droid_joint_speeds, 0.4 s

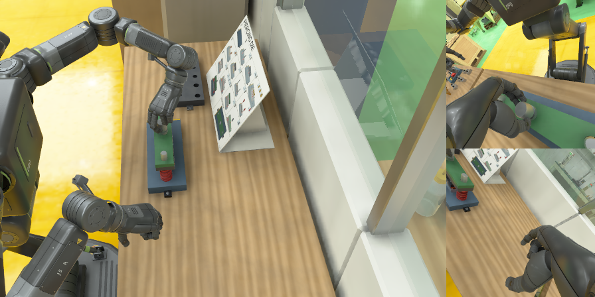R joints 71 79 -46 131 86 -77 27, 372 -273 218, 0 0 -100, 91 42 0, 47, tips 15 4 124, 15 90 125, 6 43 74, -10 40 66, -21 39 60. L joints 98 42 -93 87 131 -88 -86, 429 158 158, 0 0 -100, 65 76 0, 29, tips 15 -24 124, 24 -68 125, 6 -68 125, -10 -43 56, -22 -42 50. Torso joints 291. Base. Camera 476 -871 1163, 10 67 -74, 99 -13 1

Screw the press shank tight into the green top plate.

[0.01, 0.00, 0.01, -0.01, 0.01, -0.01, 0.00, 0.50, 0.000, 0.000, 0.000, 0.000, 0.000, 0.000, 0.000, 0.000, 0.000, 0.000, 0.000, 0.000, 0.000, 0.000, 0.000, 0.31, 0.53, -0.33, 0.80, -0.56, 1.22, 1.95, 0.61, 0.001, 0.011, 0.000, 0.000, -0.010, 0.000, 0.000, -0.009, 0.000, 0.001, 0.004, 0.013, -0.001, 0.005, 0.012, -0.003, 0.000, 0.000, 0.000]
